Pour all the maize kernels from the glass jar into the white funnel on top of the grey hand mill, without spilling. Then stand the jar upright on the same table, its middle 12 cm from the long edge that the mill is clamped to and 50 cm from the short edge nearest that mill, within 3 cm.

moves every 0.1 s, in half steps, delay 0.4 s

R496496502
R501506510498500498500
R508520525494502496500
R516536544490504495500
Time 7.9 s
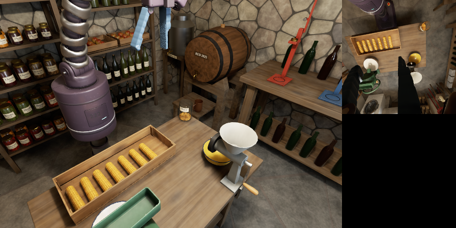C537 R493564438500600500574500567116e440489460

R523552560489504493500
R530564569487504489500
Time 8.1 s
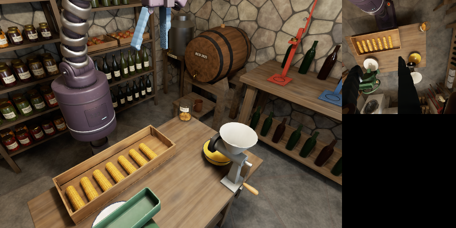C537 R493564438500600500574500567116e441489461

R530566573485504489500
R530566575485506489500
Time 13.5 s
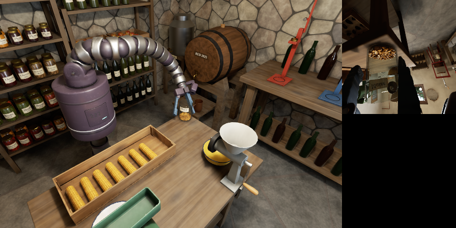C537 R538698508534564431590500544116e480602542

R498496500500500500490
R498480500500500500490
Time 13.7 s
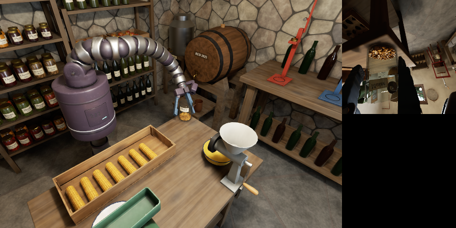C537 R538698508534564431590500544106e480602542

R500458498500500500490
R500430496
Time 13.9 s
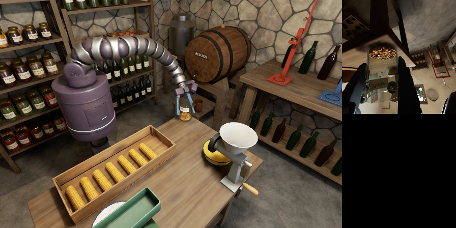C537 R538697508533564431590501544098e480602542

R499410490
R497406484
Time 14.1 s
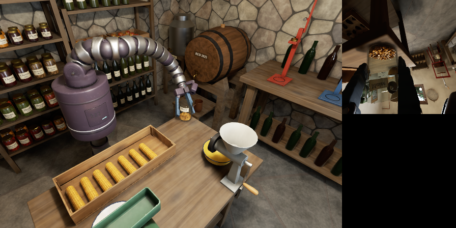C537 R538697508533564431590501544097e480602542

R501414482
R503434484
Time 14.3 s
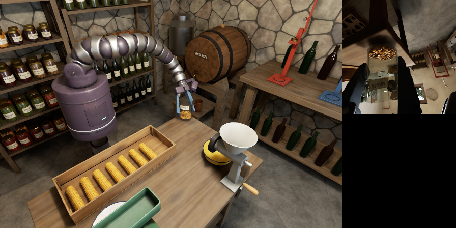C537 R539692508534564431590500544097e479598543

R501456488
R499474494
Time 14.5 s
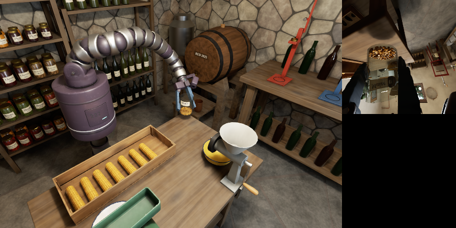C537 R539682506534564431589500545097e478589543

R498488498500500500500
hold
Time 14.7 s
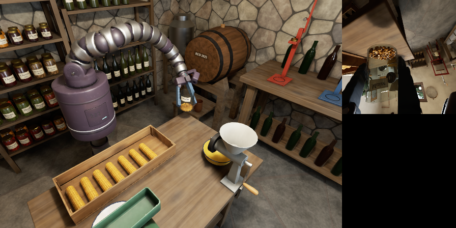C537 R540674504534564431590500544097e477580543

hold
hold
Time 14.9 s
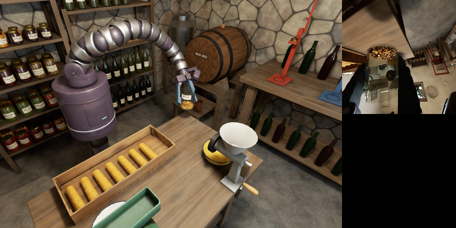C537 R540671503534564431590500544097e476576542

hold
R497478486498496504500
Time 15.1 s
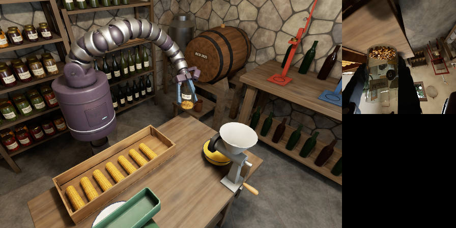C537 R540670503534564431590500544097e476576542

R498458470497494508500
R496442448497490512500
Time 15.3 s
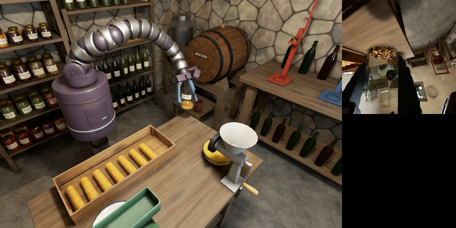C537 R540670503534564431590500544097e476576542

R494432427493486515500
R491432415492484519500
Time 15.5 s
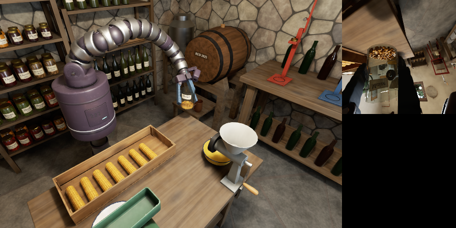C537 R540670503534564431590500544097e476576542

R488436409492484521500
R486444403490482523500
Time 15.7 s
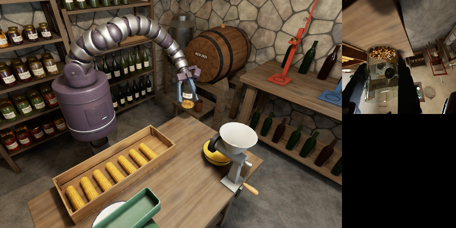C537 R540665498534565432588503547097e475571541

R486450403490480523500
R484456400490482521500
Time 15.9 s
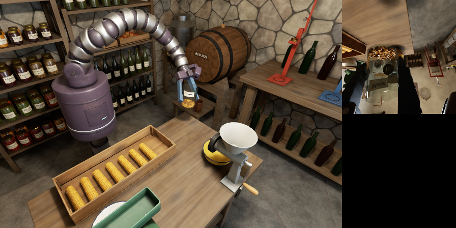C537 R540658489535565432584510553097e474564538

R484458398490480521500
R483462396490480523500
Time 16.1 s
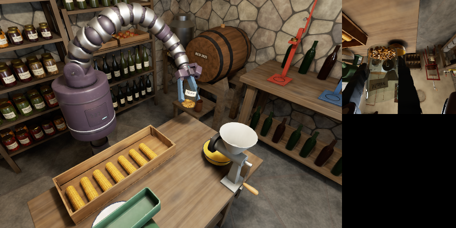C537 R539652479534566433579518559097e473556532

R485462394490480523500e505464414
R485468394490480523500e505470412
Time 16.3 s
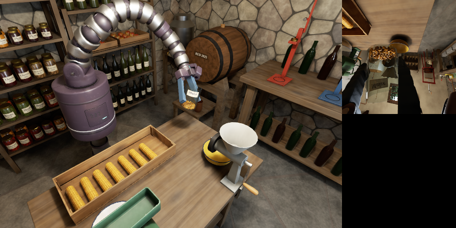C537 R538647468534567434572526564097e473550525

R485472394490480523500e503474412
R487472395490480521500e501476410
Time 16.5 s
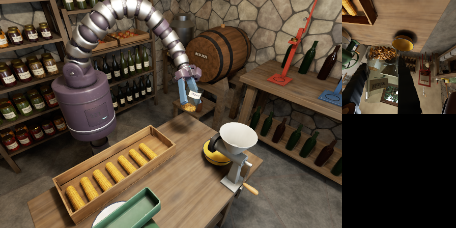C537 R537644457534567434564534569097e472546518

R489474393490480521500e501482410
R491476393488480521500e500486408
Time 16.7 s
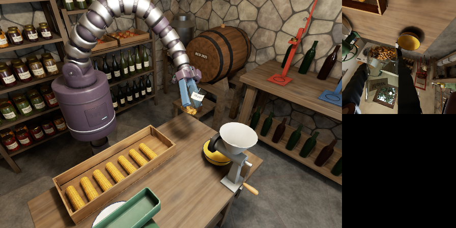C537 R535641445533569435555542572097e472541509

R495478393488478521500e498490407
R497480393490478523500
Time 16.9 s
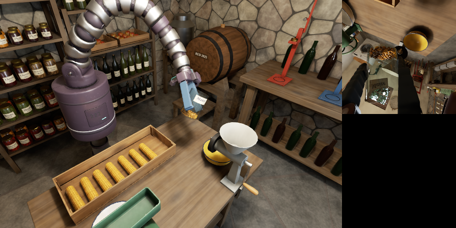C537 R534638433532569436545549575097e473538499

R501480392490478523500
R507484392488478523500
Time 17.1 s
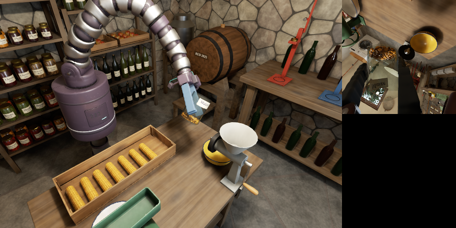C537 R533636421532570436534555577097e473535488

R515484395488478521500
R523484396488478521500
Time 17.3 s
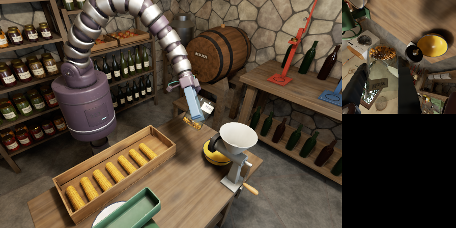C537 R533634409531571436522560577097e472534477

R531488396488476521500
R546490409486476521500
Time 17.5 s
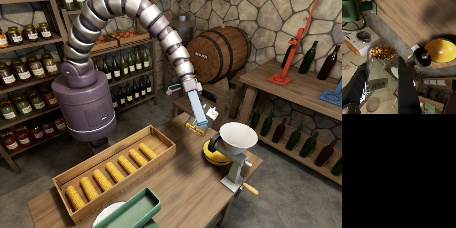C537 R534633397529572437509563577097e472533465

R560488427484478523500
R549488464476486522500
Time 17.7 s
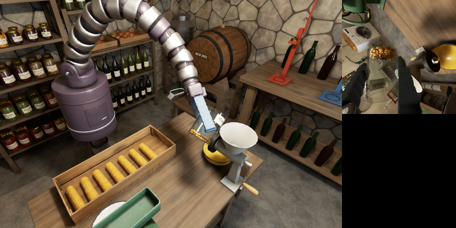C537 R536632386528573437497566575097e472535455

R524486496468494521500
R509482513466498521500
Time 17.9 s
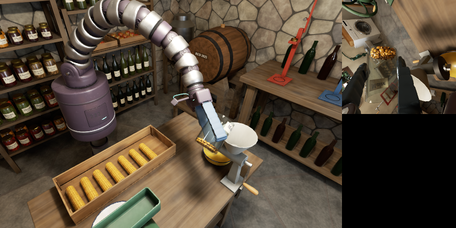C537 R540632374528574438484567572097e473538446

R505484514468500521500
R503486510468502523500
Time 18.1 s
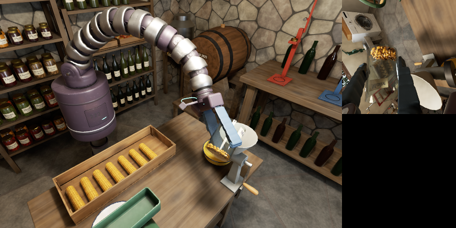C537 R546632367525573437472568568097e478544442

R505484508468500523500
R505482508468500521500
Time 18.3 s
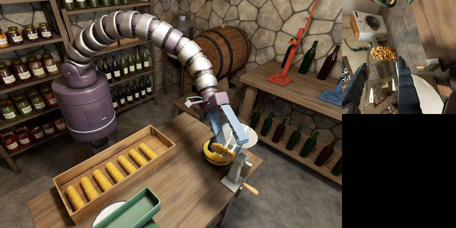C537 R548630367521567428465574558097e483548446

R501482508470502522500
R501480506472500520500
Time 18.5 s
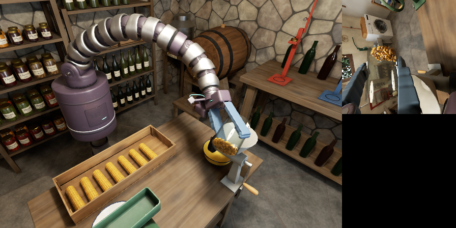C537 R549629369516559421459577549097e488552452

R500482506474500520500
R500482504477500516500
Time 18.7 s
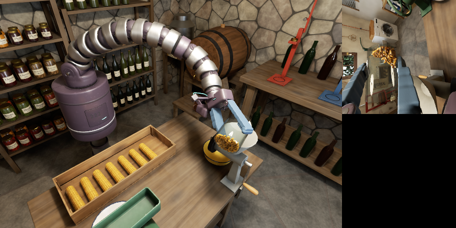C537 R549628369512553416453578542097e492558457

R501478506479500514500
R500480506481500512500
